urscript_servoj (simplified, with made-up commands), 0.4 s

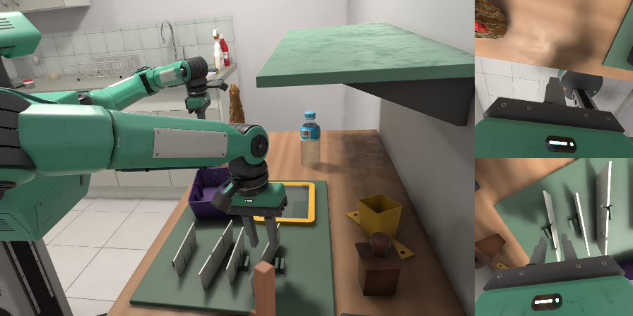R joints 119 26 -126 90 -69 67 -21, 661 -159 81, 11 -3 -99, -95 28 -12, 30. L joints 100 82 -84 126 -80 101 -139, 420 401 126, 1 -1 -100, -7 -100 1, 0. Torso joints 575. Base. Camera 722 -713 514, -16 90 -41, 99 13 -10
right: servoj([2.0774, 0.4586, -2.2051, 1.5684, -1.2037, 1.1662, -0.3698])
right: rq_move(184)
left: servoj([1.7449, 1.4270, -1.4704, 2.1924, -1.3929, 1.7660, -2.4270])
left: rq_move(255)
set_torso([0.575])
set_base([0.000, 0.000, 0.0000])

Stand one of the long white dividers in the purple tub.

right: servoj([1.9989, 0.4456, -2.1836, 1.4869, -1.1331, 1.2123, -0.4463])
left: servoj([1.7455, 1.4279, -1.4697, 2.1939, -1.3922, 1.7661, -2.4259])
set_base([0.000, 0.000, 0.0001])
